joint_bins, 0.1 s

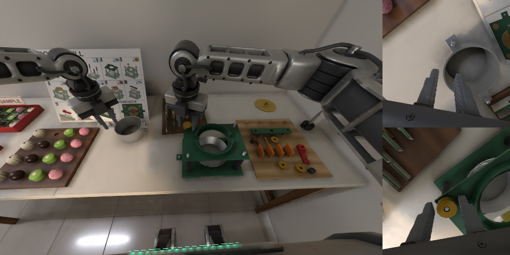R joints 89 17 -88 97 -91 92 -75, 410 -8 974, 0 0 -100, -42 -91 0, 39. L joints 112 52 -123 101 -79 73 -95, 452 273 954, 1 0 -100, 67 -74 0, 25. Torso joints 424. Base. Camera 118 -5 1294, 66 -4 -75, -6 -100 0

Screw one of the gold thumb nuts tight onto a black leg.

128 128 128 128 128 128 85 90 128 128 128 128 128 128 128 58 128 128 128 128
